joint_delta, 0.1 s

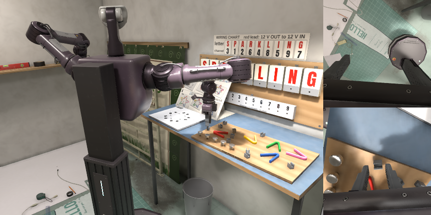R joints 119 79 -129 121 -78 -2 -138, 363 -360 60, 0 0 -100, 100 -3 0, 33. L joints 16 135 -18 115 -72 40 108, 327 463 271, 0 0 -100, 0 -100 0, 110. Torso joints 743. Base. Camera -777 -601 571, 86 40 -33, 40 -91 -5

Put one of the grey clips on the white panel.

R492496498494510496497500 L500500500500500500500500 B500500500
